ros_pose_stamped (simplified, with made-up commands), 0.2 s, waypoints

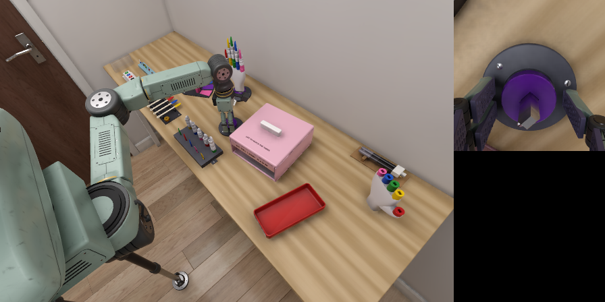R 704 245 812, 0 0 -100, 72 70 0, 68. Base. Camera 360 -337 1495, 28 55 -79, 78 -61 -15
pose: {position: {x: 0.7036, y: 0.2450, z: 0.8120}, orientation: {x: -0.390, y: -0.921, z: 0.000, w: 0.001}}
gripper: {position: 0.0676}
base: {forward: 0.0000, left: 0.0000, turn_left: 0.000}

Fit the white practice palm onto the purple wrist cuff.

pose: {position: {x: 0.7036, y: 0.2450, z: 0.8270}, orientation: {x: -0.393, y: -0.919, z: 0.000, w: 0.001}}
base: {forward: -0.0001, left: 0.0004, turn_left: 0.000}
